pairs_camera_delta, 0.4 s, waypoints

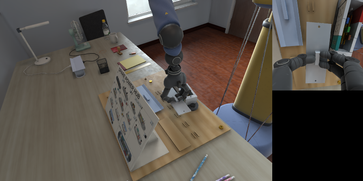R 211 48 848, 19 73 66, 94 -34 10, 9, tips 0 -17 158, 15 14 160, -15 14 159. Camera 707, -13 -75 -65

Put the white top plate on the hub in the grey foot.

position x=+22 y=-83 z=+67 rotation rx=+0.9 ry=+3.8 rz=+2.6 grip=-9 thumb thumb_x=+0 thumb_y=+7 thumb_z=-4 index index_x=+0 index_y=-6 index_z=-3 middle middle_x=+0 middle_y=-6 middle_z=-3
